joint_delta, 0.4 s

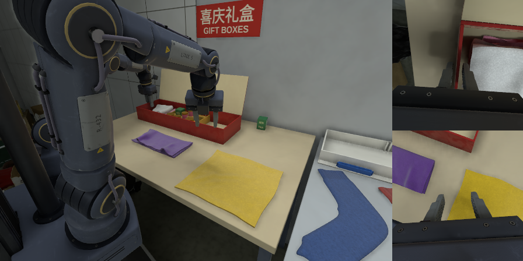R joints -20 3 -13 106 -10 55 -27, 440 -196 165, 30 22 -93, 58 -81 0, 50. L joints -8 49 -53 58 22 72 -22, 589 411 60, 8 1 -100, 18 -98 0, 17. Torso joints 363. Base. Camera -6 -614 433, 62 65 -44, 72 -70 -3

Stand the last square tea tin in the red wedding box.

L501497499496498506500511 B500500500
